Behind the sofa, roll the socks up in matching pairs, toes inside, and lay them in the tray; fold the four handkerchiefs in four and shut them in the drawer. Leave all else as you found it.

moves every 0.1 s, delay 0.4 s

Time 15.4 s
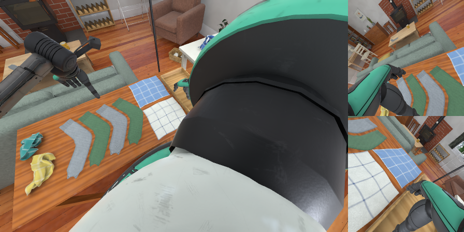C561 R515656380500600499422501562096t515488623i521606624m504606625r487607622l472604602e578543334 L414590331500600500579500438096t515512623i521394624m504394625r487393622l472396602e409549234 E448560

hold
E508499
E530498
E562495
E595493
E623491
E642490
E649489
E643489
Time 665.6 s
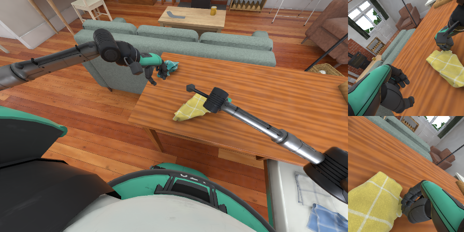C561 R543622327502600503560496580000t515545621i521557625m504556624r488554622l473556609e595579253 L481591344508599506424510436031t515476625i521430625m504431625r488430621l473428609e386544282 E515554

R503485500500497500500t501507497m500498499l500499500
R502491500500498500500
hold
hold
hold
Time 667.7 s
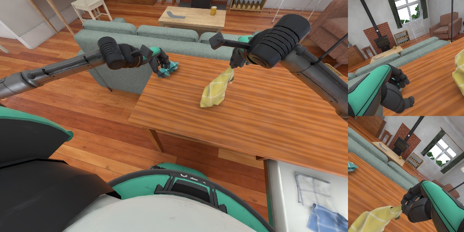C561 R551571341507596527525472593000t515545621i521556625m504555624r488553622l472555609e608560256 L488586353543590509469524408031t515476625i521430625m504431625r488430621l473428609e387549281 E515554

R504476507506494499500 L508497502497489488500
R504477507505495499500 L508497501498489488500
R503477508504496499500 L508498500498488487500
R502478507504497500500 L509498500497488487500
R502478507504497500500 L510499499497489488500
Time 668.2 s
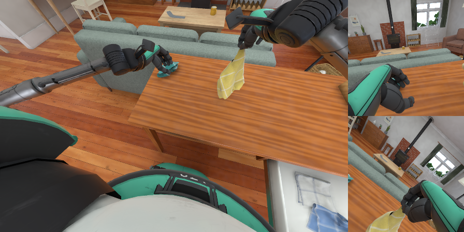C561 R554559346506593537516463591000t515546621i521555624m504555624r488553622l472555609e611555255 L492584355557580515491525404031t515476625i521430625m504431625r488430621l473428609e388553281 E515554

R502479506503497500500e502491502 L510498499498489488500e511519500
R502479506503497500500 L511499499498489488500e513521499
R502480506504497500500 L511499498497489488500
R502480506504497500500 L511499498497489488500
R502481505503497500500 L512498497498489488500
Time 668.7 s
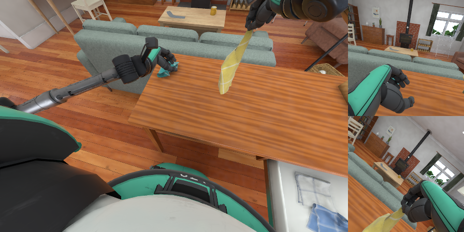C561 R555546350503589545507454589000t515546621i521555624m504555624r488553622l472555609e612552256 L498582356571565526519518403031t515476625i521430625m504431625r488430621l473428609e393563280 E515554

R502482504503497500500 L513499496498489488500
R502483504503497500500 L512500496497490488500
R501489502502498500500 L507500498498493492500
hold
hold
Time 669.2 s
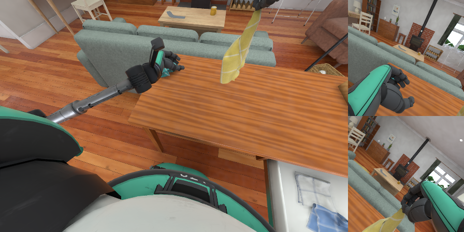C561 R556535354501586550502450586000t515546621i521555624m504555624r488553622l472555609e612548258 L504581356577550539541507409031t515476625i521430625m504431625r488430621l473428609e401576279 E515554

hold
hold
R500500500
hold
hold
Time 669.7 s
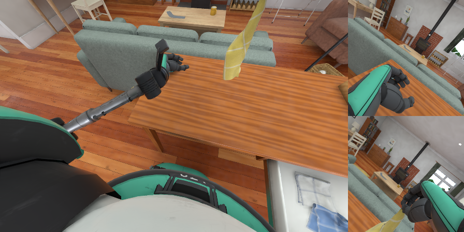C561 R557531355499585553500447585000t515546621i521555624m504555624r488553622l472555609e612547258 L507581355578542546550500414031t515476625i521430625m504431625r488430621l473428609e407583277 E515554

hold
hold
hold
hold
hold
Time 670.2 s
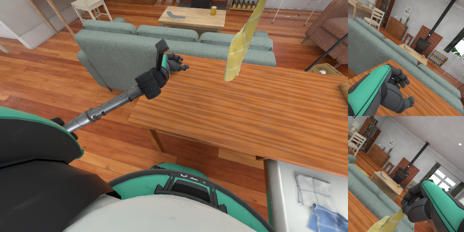C561 R557531355499585553500447585000t515546621i521555624m504555624r488553622l472555609e612547258 L507581355578542546550500414031t515476625i521430625m504431625r488430621l473428609e407582277 E515554

hold
hold
hold
hold
hold
